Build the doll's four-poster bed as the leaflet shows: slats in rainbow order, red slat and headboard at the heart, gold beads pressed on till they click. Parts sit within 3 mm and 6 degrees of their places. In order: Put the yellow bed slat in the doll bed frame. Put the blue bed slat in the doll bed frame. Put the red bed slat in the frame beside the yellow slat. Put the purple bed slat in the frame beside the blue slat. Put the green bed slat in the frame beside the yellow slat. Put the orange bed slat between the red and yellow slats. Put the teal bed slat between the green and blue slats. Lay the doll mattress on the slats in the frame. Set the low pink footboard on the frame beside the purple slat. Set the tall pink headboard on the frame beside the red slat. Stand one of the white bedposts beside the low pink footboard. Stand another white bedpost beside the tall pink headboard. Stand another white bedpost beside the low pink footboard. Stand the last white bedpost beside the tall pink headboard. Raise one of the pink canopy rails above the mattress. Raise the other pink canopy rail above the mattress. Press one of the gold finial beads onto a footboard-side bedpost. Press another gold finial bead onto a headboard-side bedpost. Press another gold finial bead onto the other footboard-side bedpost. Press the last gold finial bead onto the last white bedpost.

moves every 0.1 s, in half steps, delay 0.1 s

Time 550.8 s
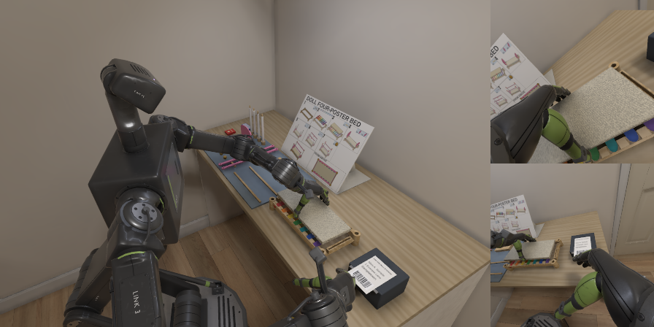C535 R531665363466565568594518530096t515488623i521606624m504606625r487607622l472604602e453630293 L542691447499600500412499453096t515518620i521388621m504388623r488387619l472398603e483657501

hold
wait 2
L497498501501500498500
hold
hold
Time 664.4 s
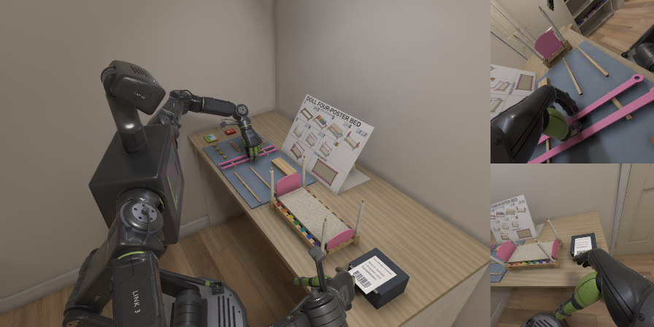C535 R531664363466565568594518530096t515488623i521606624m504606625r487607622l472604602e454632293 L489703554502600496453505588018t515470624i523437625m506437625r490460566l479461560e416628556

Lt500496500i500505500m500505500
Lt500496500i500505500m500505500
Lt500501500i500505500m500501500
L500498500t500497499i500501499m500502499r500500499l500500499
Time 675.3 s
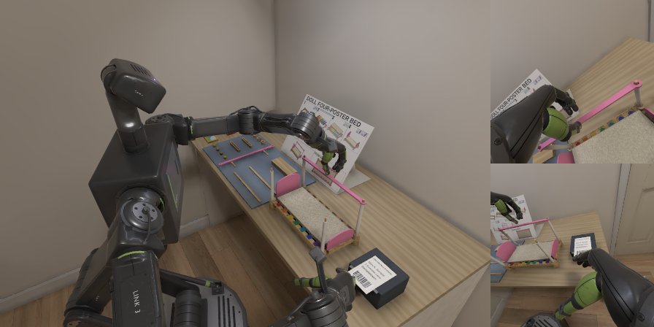C535 R531665363466565568594518530096t515488623i521606624m504606625r487607622l472604602e453631293 L558652455501600503411502455019t515471624i524436625m506435626r491460566l479461560e492628501

Re502504501 L475418534500502500500i500499500m500501499e492448528
L469454545500516500500t500497499i499500500m500502499r499500499l500500499e482470551
L466494550500528500500t499500500i500499500m500501500r499500500l501500500e470508573
L457526563500534500500t500498500i500501500m500501500r500500499l500500499e455530589
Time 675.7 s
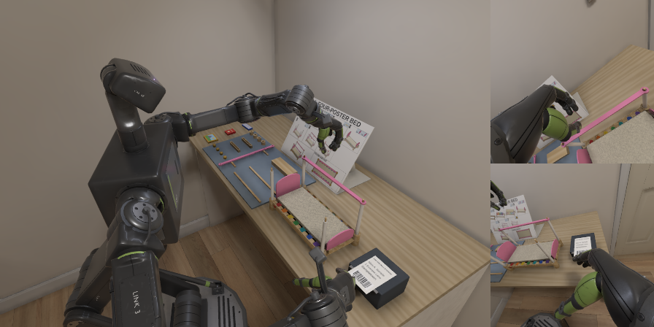C535 R531665363466565568594518530096t515488623i521606624m504606625r487607622l472604602e453630293 L555636460501600503410503457019t515470624i524436625m506436625r491460566l479461560e490619507

Re500508500 L448542576499534502500t500499500r500500499l500500499
L443542581497534501500r500500498l500500498
L443542581498534499500t500499500
L443550581500532500500t500501500r500500502l500500501
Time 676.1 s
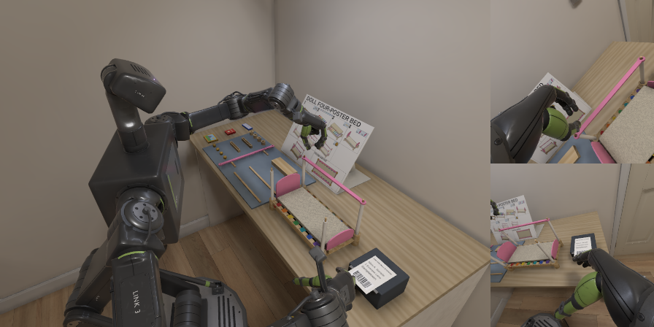C535 R531664363466565568594517530096t515488623i521606624m504606625r487607622l472604602e453631293 L544643477503600502401503484016t515468624i524436625m506437625r490460564l479461558e476626529

L444546579499532502500m500499500r500500502
L443546581499534502500r500500502
L443544581498532499500
L443546581498532499500
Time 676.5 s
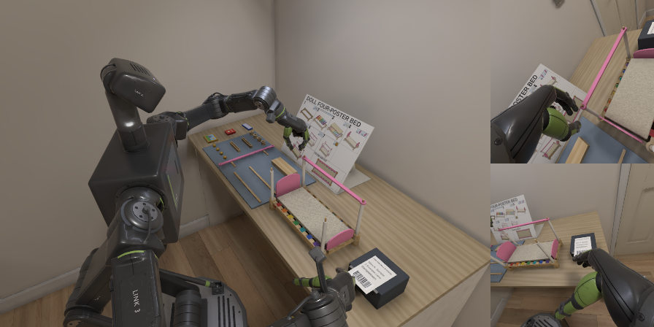C535 R531665363466565568594518530096t515488623i521606624m504606625r487607622l472604602e453631293 L532654494503600501400503510017t515469624i524436625m506437625r490460565l478461559e454632546

L443546581499534502500
L445546582500534500500
L445546582500532500500
L443546581500532500500
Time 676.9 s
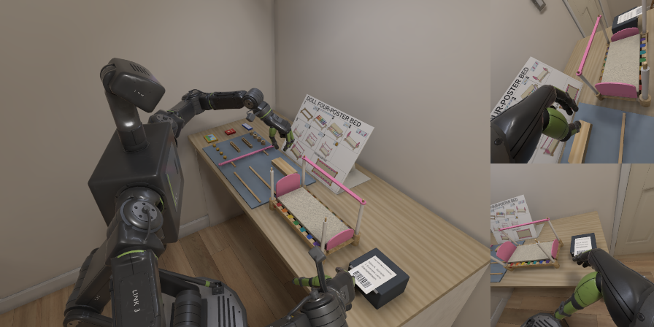C535 R531665363466565568594518530096t515488623i521606624m504606625r487607622l472604602e453631293 L520665512503600500406503534018t515469624i524436625m506436625r490460566l478461559e429629555

L441546580500534500500
L441548580500534500500
L444546579500534500500
L444546579499534502500
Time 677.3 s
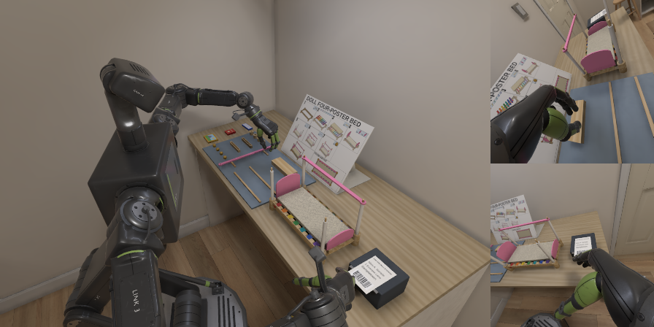C535 R531664363466565568594518530096t515488623i521606624m504606625r487607622l472604602e454631293 L507675530503600499417503556018t515469624i524436625m506436625r490460566l478461559e414622556

L442548578499534502500
L443546576500534500500
L445546577500534500500
L447544574500534500500
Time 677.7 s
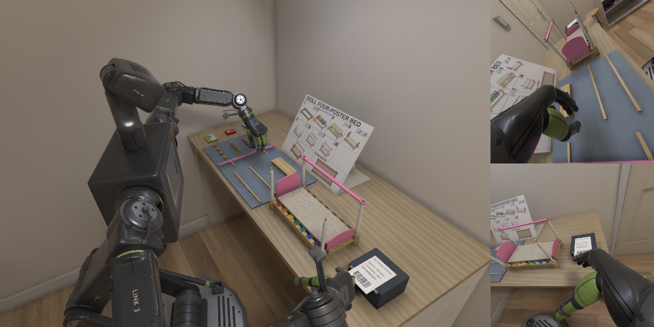C535 R531664363466565568594518530096t515488623i521606624m504606625r487607622l472604602e453631293 L495685547503600497434504575018t515469624i524436625m506436625r490460566l478461559e410619556

L451542567500532500500
L465536545500522500500
L482530522502510501500
L494516508502504501500
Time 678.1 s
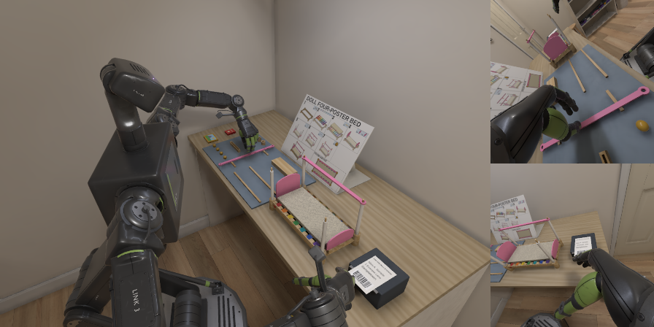C535 R531664363466565568594518530096t515488623i521606624m504606625r487607622l472604602e453631293 L485694561503600496451505587018t515469624i524436625m506436625r490460566l478461559e413623556

L497504501
hold
hold
hold
hold
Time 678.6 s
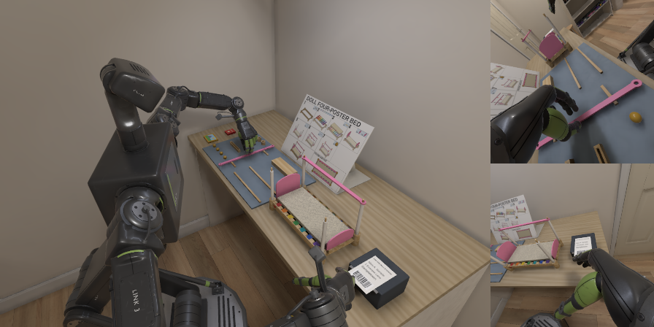C535 R531664363466565568594518530096t515488623i521606624m504606625r487607622l472604602e453631293 L484697563503600496453505588018t515469624i524436625m506436625r490460566l478461559e414624556

L501498498
L502498496
hold
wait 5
L499508497
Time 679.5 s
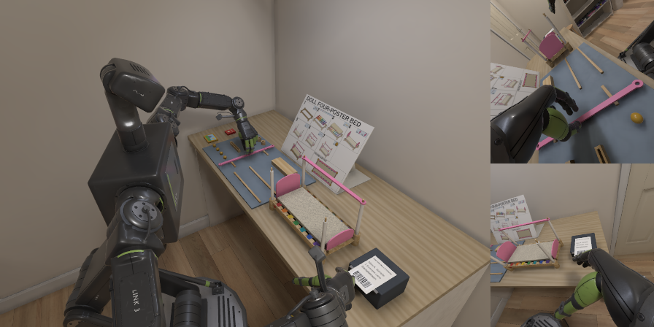C535 R531664363466565568594518530096t515488623i521606624m504606625r487607622l472604602e454631293 L485697562503600496453505588018t515469624i524436625m506436625r490460566l478461559e414624556

L499518497
L500520500
L500514500
L498510499
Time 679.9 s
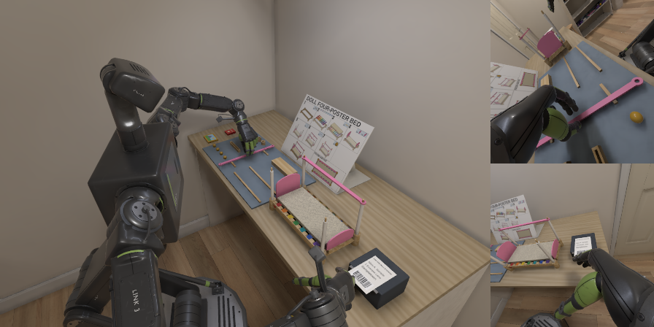C535 R531664363466565568594518530096t515488623i521606624m504606625r487607622l472604602e454631293 L485700562503600496453505588018t515469624i524436625m506436625r490460566l478461559e415626556

L498510499
hold
hold
Lt500496500i500503500m500504500
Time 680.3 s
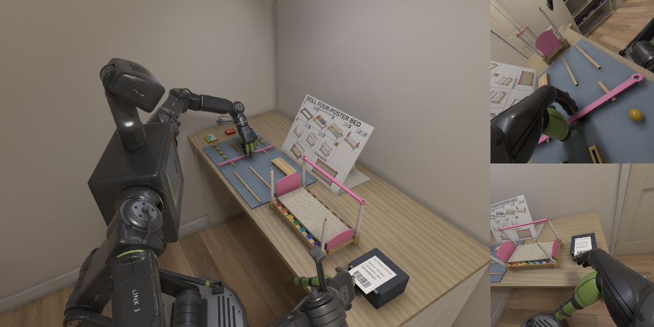C535 R531664363466565568594518530096t515488623i521606624m504606625r487607622l472604602e454631293 L485703562503600496453505588018t515469624i524436625m506436625r490460566l478461559e416627556

hold
Li500504500m500504500
Lt500497500i500504500m500504500
Lt500497500m500504500
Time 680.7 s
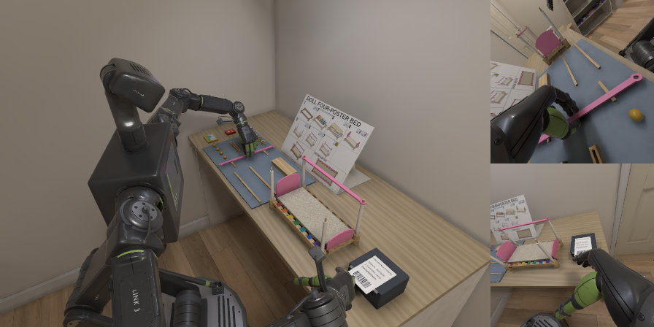C535 R531664363466565568594518530096t515488623i521606624m504606625r487607622l472604602e454631293 L485703562503600496453505588011t515466624i524439625m506440625r490460566l478461559e416626556

Lt500502500i500504500m500500501
Lt500498499i500500499m500500499
Lr500500498l501500499
Lt500495499m500502499l501500498
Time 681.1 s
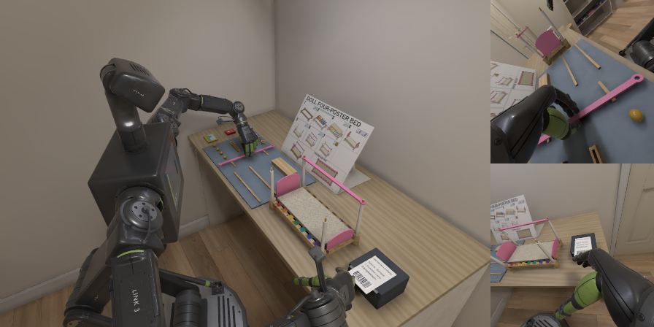C535 R531664363466565568594518530096t515488623i521606624m504606625r487607622l472604602e454631293 L485703562503600496453505588010t515467624i524442625m506441625r490460566l478461559e416626556

Lt500496500i500501501r500499498
Lt500497500r500499498
Li499502500
Li499502499l500499499
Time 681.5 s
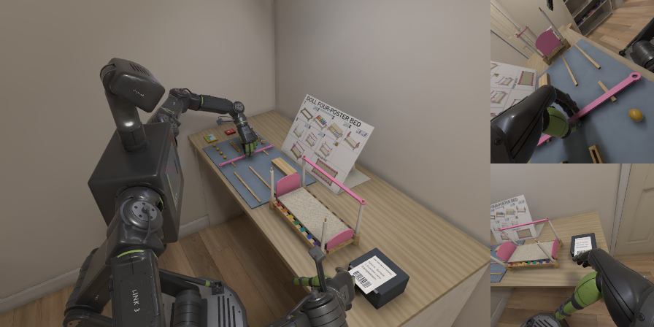C535 R531664363466565568594518530096t515488623i521606624m504606625r487607622l472604602e453631293 L485703562503600496453505588009t515465624i524441626m507441625r490459563l479461557e416626556

L501496498
L500476500
L499452497
L502434488500498500500
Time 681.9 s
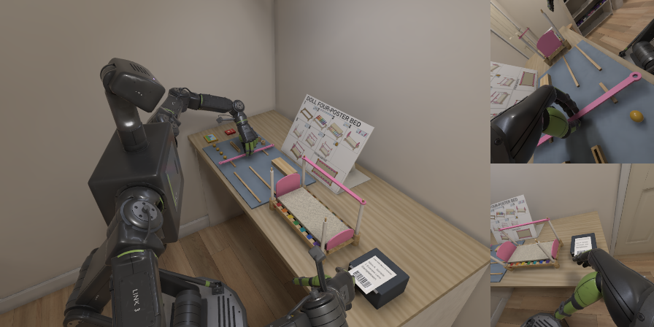C535 R531664363466565568594518530096t515488623i521606624m504606625r487607622l472604602e454631293 L485699562503600496453505588009t515466625i523441625m507441625r490459562l479460556e415626556

L510430473500492500500
L517438450500482500500
L525448427500472500500
L529452416500468500500e466474495
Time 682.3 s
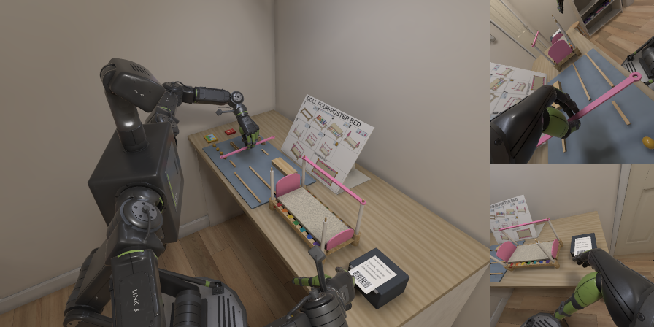C535 R531664363466565568594518530096t515488623i521606624m504606625r487607622l472604602e454631293 L488686554503600497445504583009t515466625i523441625m507441625r490459562l479460556e410619556

L529450411500466500500
L530450410498466499500
L530450410498466499500
L530450410498468499500
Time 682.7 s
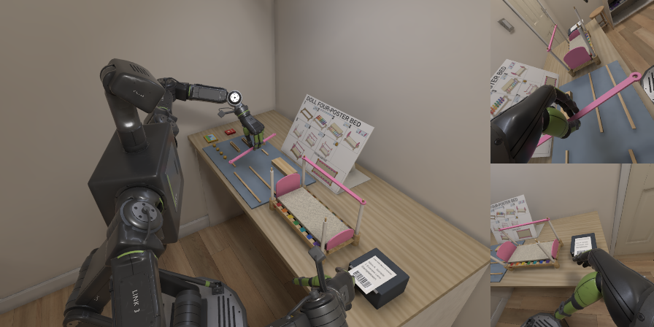C535 R530664363466565568594518530096t515488623i521606624m504606625r487607622l472604602e454631293 L494676534503600498426503567009t515466625i523441625m507441625r490459562l479460556e404614555

L530450410498468499500
L530450410498466499500
L530452410497466501500
L532452411497466501500
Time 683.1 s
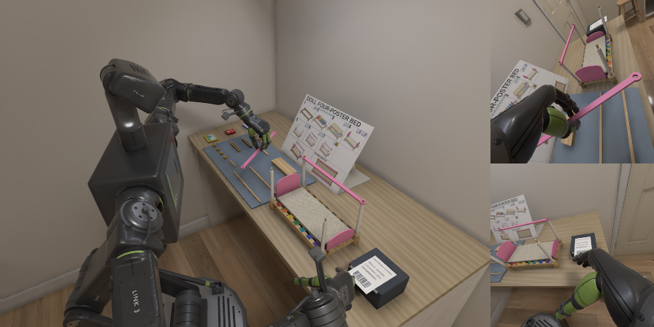C535 R531664363466565568594518530096t515488623i521606624m504606625r487607622l472604602e454631293 L500665515503600499412503547009t515466625i523441625m507441625r490459562l479460556e408616555

L532450411498466499500
L532450411500466500500e623566486
L532450411500466500500
L530450410500466500500
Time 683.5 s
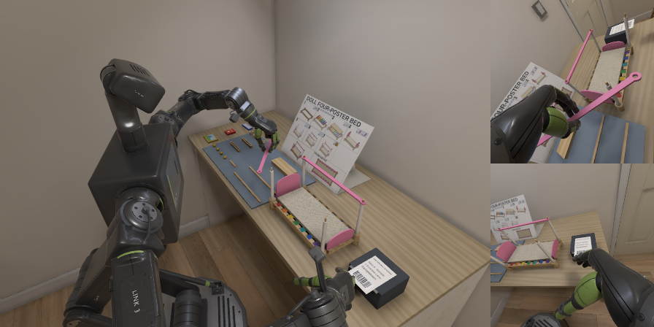C535 R531665363466565568594518530096t515488623i521606624m504606625r487607622l472604602e454631293 L507655495503600499403503523009t515466625i523441625m507441625r490459562l479460556e429630555

L528450409500466500500
L528452410500468500500
L526452409500468500500e626452418
L526452409502468501500e607420419
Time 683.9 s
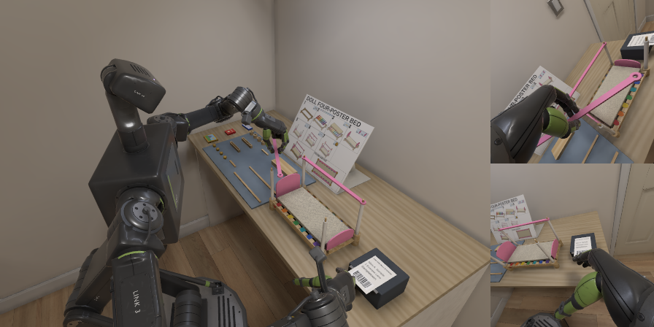C535 R531665363466565568594518530096t515488623i521606624m504606625r487607622l472604602e454631293 L514645475504600500400504498009t515466625i523441625m507441625r490459562l479460556e462634541

Re500496500 L527452412500468500500e584402416
L525456416500466500500e566396415
L522460425500466500500e548400415
L517476443500466500500e532426427
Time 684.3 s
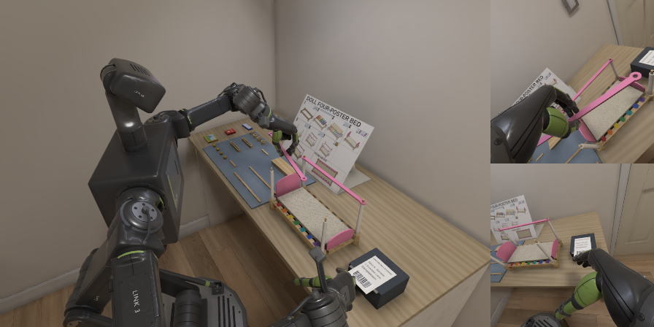C535 R531665363466565568594518530096t515488623i521606624m504606625r487607622l472604602e453630293 L521635456503600502404503473009t515466625i523441625m507441625r490459562l479460556e481614522

L515490456498466499500e521442434
L517516448498478499500e518454437
L519542440498492499500e514462440
L515564456e507470458
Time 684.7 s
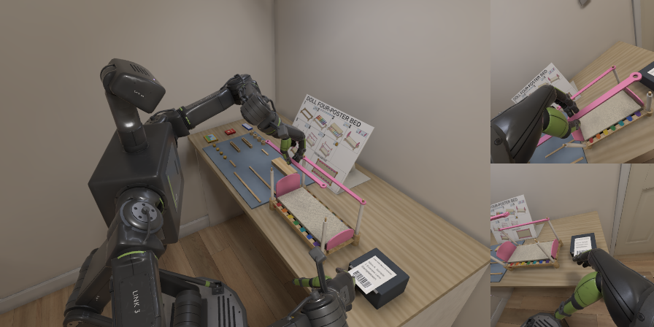C535 R531665363466565568594518530096t515488623i521606624m504606625r487607622l472604602e453631293 L525636443502600502411503454009t515466625i523441625m507441625r490459562l479460556e487600507

L507576479e502480476
L500566496e503498486
L497548501
L497524501
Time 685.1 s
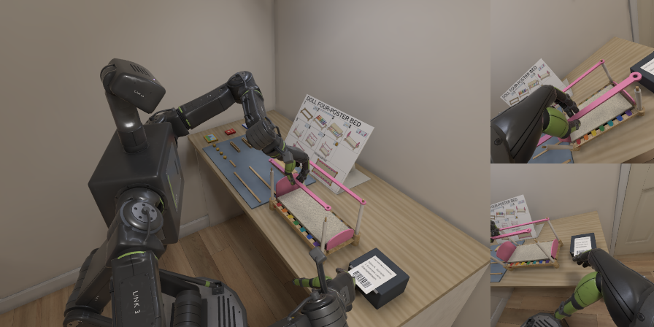C535 R531665363466565568594518530096t515488623i521606624m504606625r487607622l472604602e453631293 L527650438502600502412503453009t515466625i523441625m507441625r490459562l479460556e488595501

L497506501
hold
hold
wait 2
L497498505
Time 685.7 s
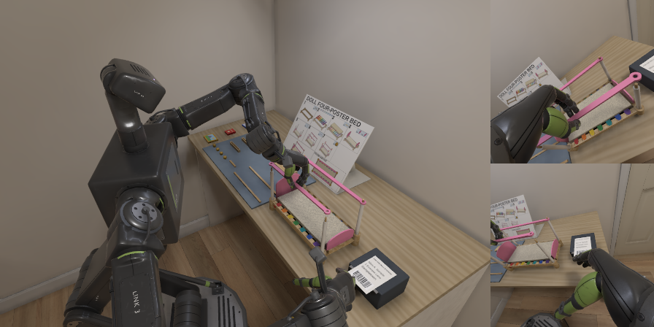C535 R531665363466565568594518530096t515488623i521606624m504606625r487607622l472604602e453631293 L527653438503600501411503454009t515466625i523441625m507441625r490459562l479460556e488597501

hold
L497498505
hold
hold
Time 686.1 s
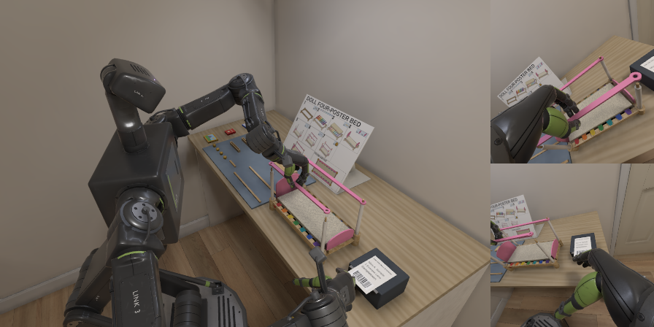C535 R531665363466565568594518530096t515488623i521606624m504606625r487607622l472604602e453631293 L526653439502600501412503454009t515466625i523441625m507441625r490459562l479460556e488597501

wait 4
L498504499502500505500
L499510497502500510500
L499512497501500507500
L499508502
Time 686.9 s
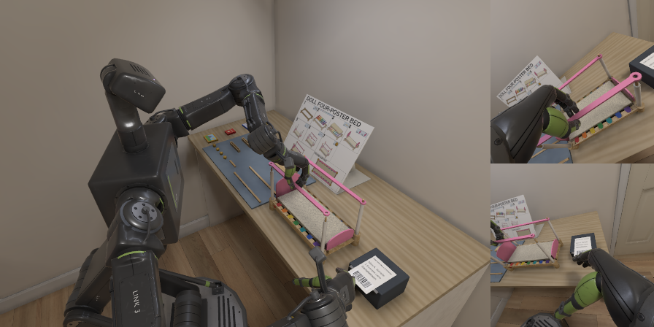C535 R531665363466565568594518530096t515488623i521606624m504606625r487607622l472604602e453631293 L526654438499600502411500454009t515466625i523441625m507441625r490459562l479460556e489598500

L498504504
hold
hold
hold
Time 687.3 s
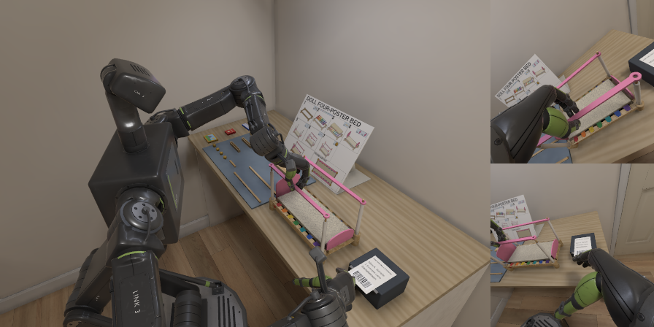C535 R531665363466565568594518530096t515488623i521606624m504606625r487607622l472604602e453631293 L527656438498600502411499454009t515466625i523441625m507441625r490459562l479460556e489599500

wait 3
L496500503497502501500
L496504503
L496506503
L497506501
L499504502
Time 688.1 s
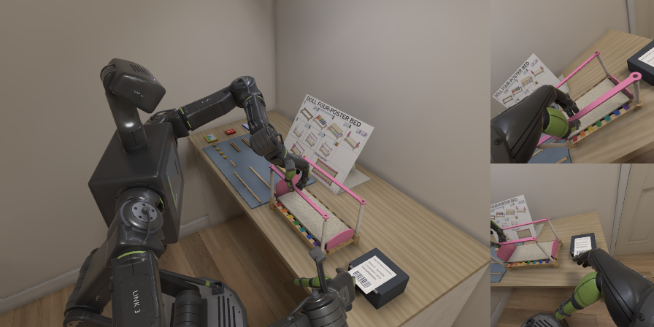C535 R531665363466565568594518530096t515488623i521606624m504606625r487607622l472604602e453631293 L526657439497600501411498454009t515466625i523441625m507441625r490459562l479460556e489600501

L499504502
hold
hold
hold
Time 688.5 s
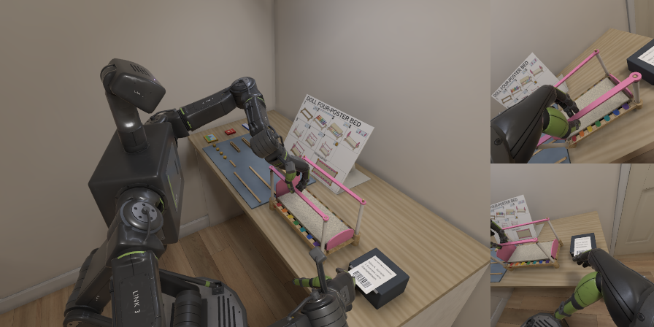C535 R531665363466565568594518530096t515488623i521606624m504606625r487607622l472604602e453631293 L526658438497600501411498454009t515466625i523441625m507441625r490459562l479460556e489601501

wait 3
L496502503
L496508503
L499512502
L499510502
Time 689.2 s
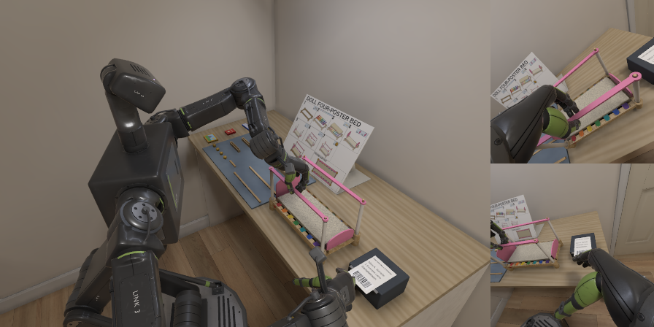C535 R531665363466565568594518530096t515488623i521606624m504606625r487607622l472604602e453631293 L526660439497600501411498454009t515466625i523441625m507441625r490459562l479460556e490601501

hold
L496500503t500498499i500501500m500501500
Lt500499500i500501500
Lt500501500i500499500m500499500
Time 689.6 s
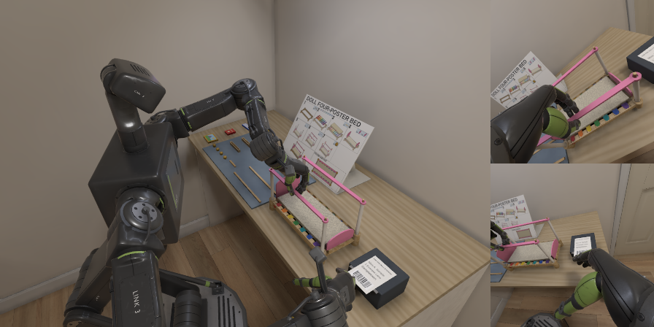C535 R531665363466565568594518530096t515488623i521606624m504606625r487607622l472604602e453631293 L526661439497600501411498454009t515466624i524441625m507441625r490459562l479460556e490602501

Lt500503500i500497500m500497500
Lt500505500i500495500m500495500
hold
Lm500497500r500500502l500500501
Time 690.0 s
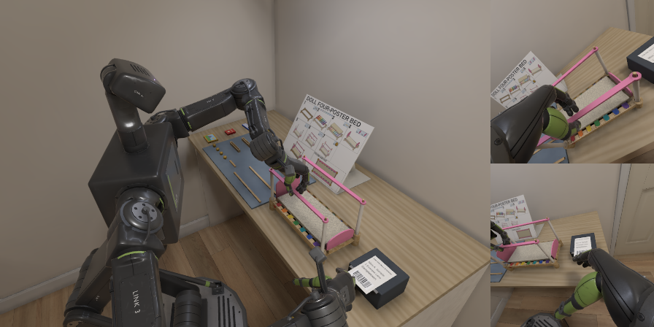C535 R531665363466565568594518530096t515488623i521606624m504606625r487607622l472604602e453631293 L526661439497600501411498454017t515469625i524437625m507438626r490459562l479460556e490602501

Ll500500502
Lr500500502l500501502
Lr500500502l500500501
Ll500500501
Lt500499500r500501501l501500501
hold
L497494501
L497474501
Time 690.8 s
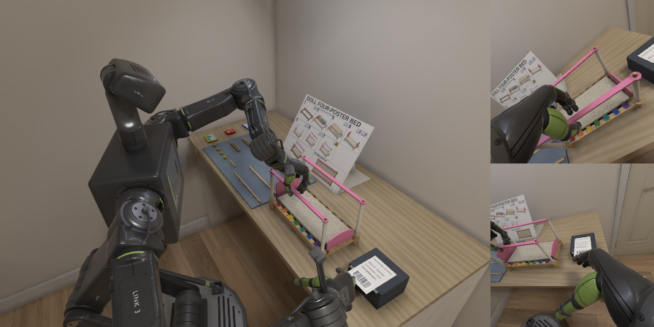C535 R531665363466565568594518530096t515488623i521606624m504606625r487607622l472604602e453631293 L526661439497600501411498454020t515471625i524436625m507436626r490460566l479461559e490602501

L499450502e492470498
L498424504e487458500
L494412511e483458507
L487424536500506500500e474468536
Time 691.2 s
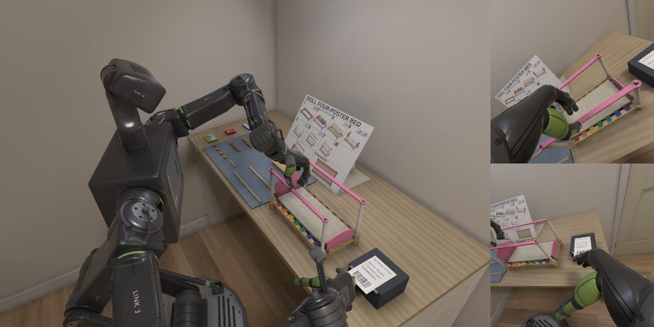C535 R531665363466565568594518530096t515488623i521606624m504606625r487607622l472604602e453631293 L526651439497600501411498454019t515470625i524436625m507436626r490460566l479461559e488596501

L480450567500512500500t500502500i500498500m500498500e464484567
L474492586500514500500e456506590
L473524597498516499500t500502500
L472538599498518499500
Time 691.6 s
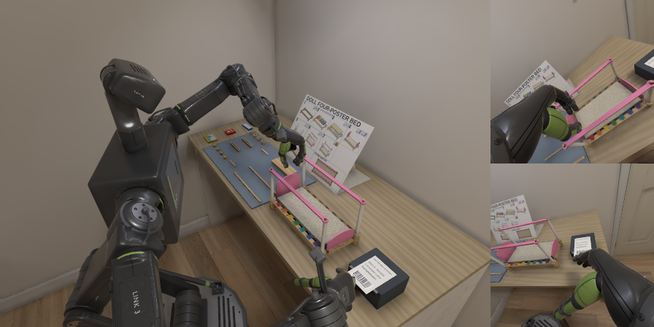C535 R531665363466565568594518530096t515488623i521606624m504606625r487607622l472604602e453631293 L523640448498600501408498460021t515471625i524435625m507435626r490460566l479461559e480593515

L472540599500518500500
L472540599501516498500
L470540598501516498500e407540584
L468540598500518500500
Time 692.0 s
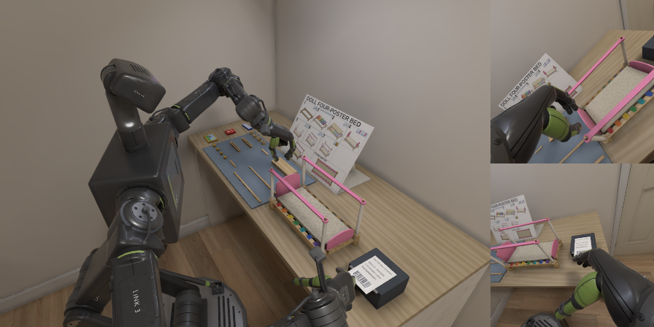C535 R531665363466565568594518530096t515488623i521606624m504606625r487607622l472604602e453631293 L517650472499600501404499473023t515472625i524434625m507434626r490460566l479461559e465603537

L464538597500518500500
L461540595499516497500
L459540594499516497500
L455540592500518500500
